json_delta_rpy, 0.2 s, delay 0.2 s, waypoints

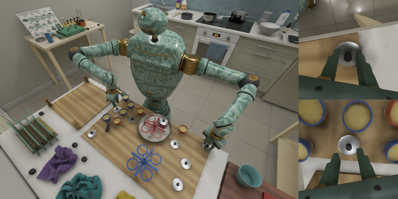R 379 -138 79, 0 0 -100, 98 21 0, 31. L 363 490 32, 1 -1 -100, 51 86 0, 32. Base. Camera 808 335 773, -60 -31 -74, -46 89 0

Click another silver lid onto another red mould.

{"right": {"position": {"x": 0.0, "y": -0.1, "z": -0.1}}, "left": {"position": {"x": -0.4, "y": 0.1, "z": 0.3}, "rotation": {"roll": 0.0, "pitch": 0.3, "yaw": 0.0}, "grip": 0.00}, "base": {"forward": 0.2, "left": -0.3, "turn_left": 0.0}}
